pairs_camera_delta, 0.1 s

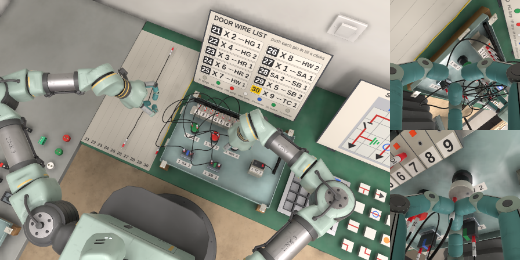R 138 45 1133, -13 25 96, 10 97 -24, 1, tips 0 -10 131, 6 4 131, -7 5 132. L -140 -90 1088, 48 20 85, 47 -88 -6, 18, tips 0 17 132, 15 -9 133, -15 -8 133. Base. Camera 1196, 0 -27 -96

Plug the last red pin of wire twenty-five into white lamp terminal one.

R: position x=+0 y=+4 z=+9 rotation rx=-0.4 ry=+0.0 rz=-0.1 grip=+12 thumb thumb_x=+0 thumb_y=+17 thumb_z=-13 index index_x=-21 index_y=-13 index_z=-23 middle middle_x=+22 middle_y=-14 middle_z=-24 | L: position x=-27 y=-5 z=+14 rotation rx=-2.6 ry=-8.5 rz=-6.4 grip=-1 thumb thumb_x=+0 thumb_y=+0 thumb_z=+1 index index_x=+0 index_y=+0 index_z=+0 middle middle_x=+0 middle_y=+0 middle_z=+0 | base forward=+0 left=+0 turn_left=+0.0
